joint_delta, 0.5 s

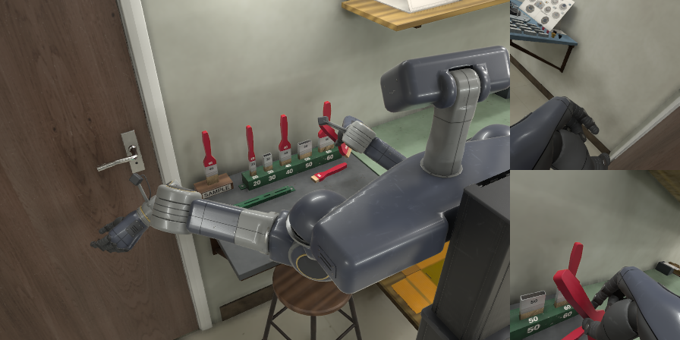R joints 20 44 -52 106 -19 -102 80, 573 -167 176, 51 2 -86, 59 -73 34, 6, tips 15 31 124, 15 60 126, 7 44 68, -10 42 59, -22 41 54. L joints 43 93 -131 57 49 -82 -164, 577 606 119, 58 68 -44, 77 -63 4, 18, tips 15 -24 125, 16 -70 126, 6 -44 74, -10 -40 66, -21 -39 59. Torso joints 521. Base. Camera -401 527 959, 74 -30 -60, -42 -90 -7

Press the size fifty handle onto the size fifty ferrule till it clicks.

R397535562363434534734494t500505498i501494498m500500500r500500500l500500500 L501501500501500500500499t500500500i500500500m500500500r500500500l500500500 B500500500
